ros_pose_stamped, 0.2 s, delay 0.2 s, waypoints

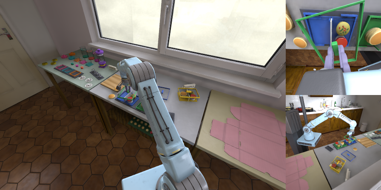R 698 60 905, 0 -1 -100, -57 -82 1, 12. Base. Head -18 42. Camera 20 159 1462, 71 -23 -67, -31 -95 0
pose: {position: {x: 0.6982, y: 0.0596, z: 0.9047}, orientation: {x: 0.954, y: -0.299, z: 0.003, w: 0.005}}
gripper: {position: 0.0118}
base: {forward: 0.0000, left: 0.0000, turn_left: 0.000}
head: {pan: -0.314, tilt: 0.732}

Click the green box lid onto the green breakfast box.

pose: {position: {x: 0.6746, y: 0.0340, z: 0.9162}, orientation: {x: 0.984, y: -0.176, z: 0.003, w: 0.009}}
gripper: {position: 0.0000}
base: {forward: 0.0006, left: 0.0004, turn_left: 0.000}
